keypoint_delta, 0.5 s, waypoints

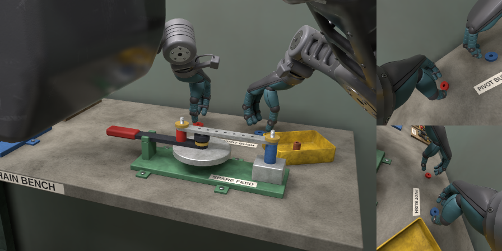R 177 345 873, 0 100 0, -62 0 79, 40, tips 15 19 124, 21 74 126, 4 74 125, -13 75 121. L 30 341 922, -1 100 0, -34 0 -94, 39, tips 15 -20 124, 21 -74 125, 4 -74 125, -13 -75 121. Base. Camera 383, 0 38 93, 100 -1 0

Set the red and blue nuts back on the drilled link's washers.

R501525501501501500501501499t500500500i500500500m500500500r500500500 L502527502499501495502501504t500500500i500500500m500500500r500500500 B500500500
